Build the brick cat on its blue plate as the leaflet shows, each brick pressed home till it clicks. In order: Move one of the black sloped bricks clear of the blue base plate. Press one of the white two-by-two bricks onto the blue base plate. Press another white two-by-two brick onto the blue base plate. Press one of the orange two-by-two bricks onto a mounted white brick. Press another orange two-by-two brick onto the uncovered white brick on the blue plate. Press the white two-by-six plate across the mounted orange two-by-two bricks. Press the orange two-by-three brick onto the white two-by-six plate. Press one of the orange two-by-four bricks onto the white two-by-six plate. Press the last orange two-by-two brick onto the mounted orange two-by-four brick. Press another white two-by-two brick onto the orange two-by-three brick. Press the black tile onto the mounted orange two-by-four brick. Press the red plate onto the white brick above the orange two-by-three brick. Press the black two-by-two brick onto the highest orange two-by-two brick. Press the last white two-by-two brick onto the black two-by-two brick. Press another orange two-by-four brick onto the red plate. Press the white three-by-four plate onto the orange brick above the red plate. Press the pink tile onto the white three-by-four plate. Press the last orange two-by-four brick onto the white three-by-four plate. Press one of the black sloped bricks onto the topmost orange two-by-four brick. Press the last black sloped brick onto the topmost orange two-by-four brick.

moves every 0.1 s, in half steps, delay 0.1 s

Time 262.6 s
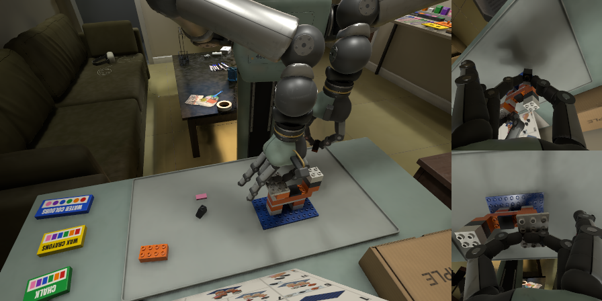C541 R532610346500600500403500476001t500484626i523582643m500503625r477590639e474513387 L562600375495600502588505453009t500515644i523411640m500488646r477418644e632507399

R494514501
R494506501
R494498501
R494492501500502500500
R492484502500504500500t500504500m500500502
R489478504500508500500
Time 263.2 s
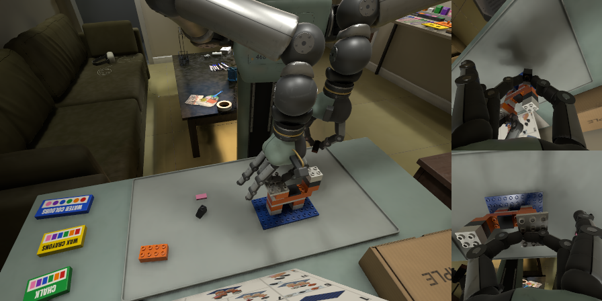C541 R532609346500600500403500476001t500484628i523582643m500503627r477590639e474512387 L562600374495600502588506453009t500515644i523411640m500488646r477418644e632507399

R476476510500522500500t500501500i500505497m500503501r500504497
R457480514500538500500t500495501i500513492m500511502
R439490518499554498500t500492502i500517489m500516503r500510492e441496514
R426504521499566498500t500502501i500516489m500500502r500512490e437494519
R420520522500570500500t500507501m500496501e434506519
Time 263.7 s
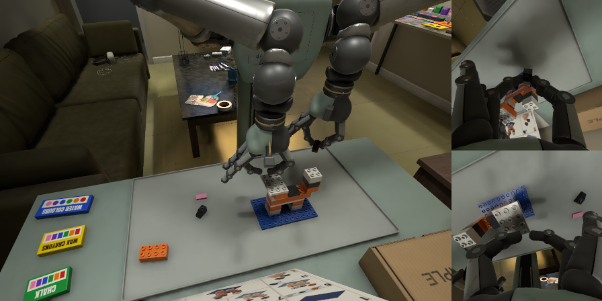C541 R520604349500600500401500511014t500482628i523596635m500514630r477593637e464510390 L562600374495600502588506453009t500515644i523411640m500488646r477418644e632507399

R420532522500570500500t500508500m500495500e434524514
R422546521500572500500t500506500m500495500e433536512
R422554521500572500500t500505500m500495500
R423558523500570500500
R425558522500570500500t500504500
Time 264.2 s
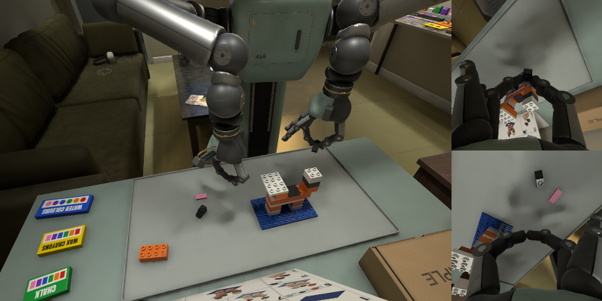C541 R498616354500600500430500571000t500491629i523601630m500506631r477599632e444516396 L562600374495600502588506453009t500515644i523411640m500488646r477418644e632507399

R426556521500568500500t500501499i500501499m500496498r500503497
R432552520500562500500t500501498i500499500m500495497
R451538515500546500500t500497499i500500499m500500498r500502498
R469524511500530500500t500491501i500502498m500509499
R487510506498514501500t500488501m500514500
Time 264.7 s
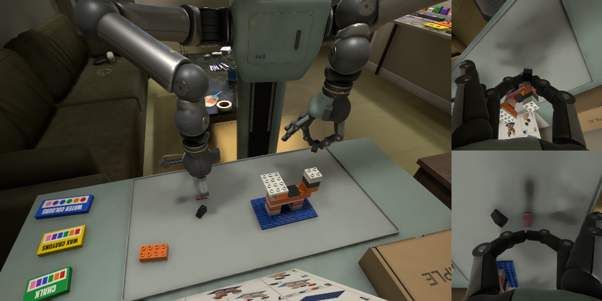C541 R481629359501600500477500597000t500490629i523598633m500506631r477598633e429528402 L562600375495600502588505453009t500515644i523411640m500488646r477418644e632507399

R497502502t500489501i500506494m500513500r500503498
R501498502t500493500i500504496
Rt500496499m500504500r500504496
Ri500504496r500503497
Ri500504496
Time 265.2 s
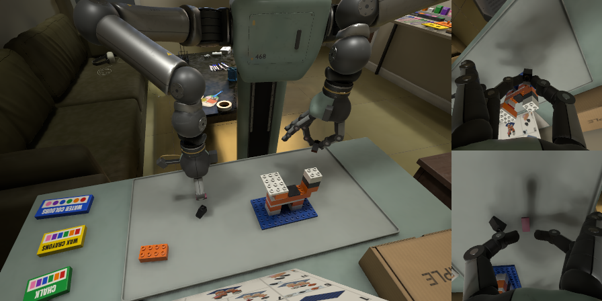C541 R480630360500600500480500598022t500479629i523599632m500519631r477600632e428529403 L562600374495600502588505453009t500515644i523411640m500488646r477418644e632507399

hold
R503496501r500501499
Ri500504496
hold
hold
Ri500504496
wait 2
R504508502t500504500m500496500
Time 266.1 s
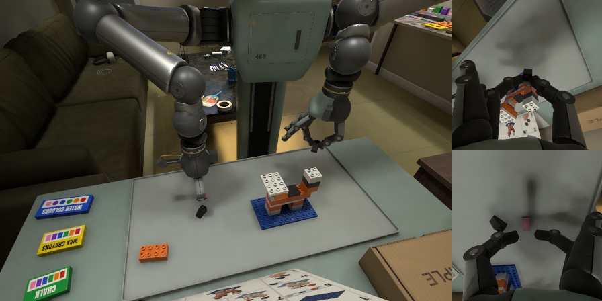C541 R480630359500600500480500598024t500478629i523598633m500520631r477602629e428529403 L562600374495600502588505453009t500515644i523411640m500488646r477418644e632507399

R504516502t500505500m500495500e511500491
R502520503t500505500m500495500e511502491
R502518503t500504500m500495500e507510491
R502518503t500503500m500495500
R502518503500502500500t500503500m500495500
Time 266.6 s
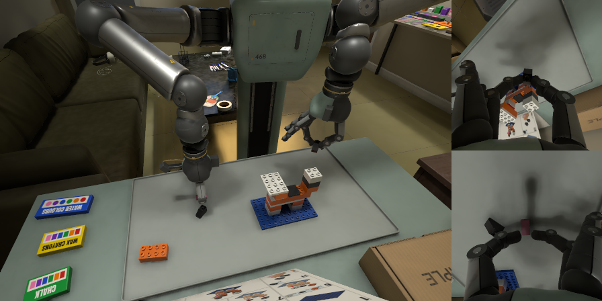C541 R481635360500600500480500598014t500483629i523598633m500514631r477602629e429530402 L562600374495600502588505453009t500515644i523411640m500488646r477418644e632507399

R502516503t500503500m500495500
R501512502t500503500m500495500
R502510499t500503501m500495500
R500508500t500503501m500495500
R496506500t500503501
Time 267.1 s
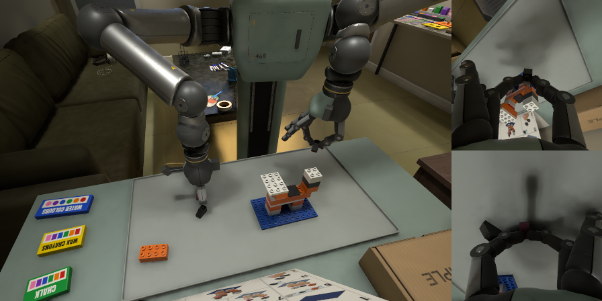C541 R481638360500600499481501598001t500488628i523598633m500507630r477602629e429532401 L562600375495600502588505453009t500515644i523411640m500488646r477418644e632507399

R490506499503500501500t500504501
R483506499
R477506500t500503501
R477508500t500499500m500499500
R482506501t500501499i500502498m500495498r500496503
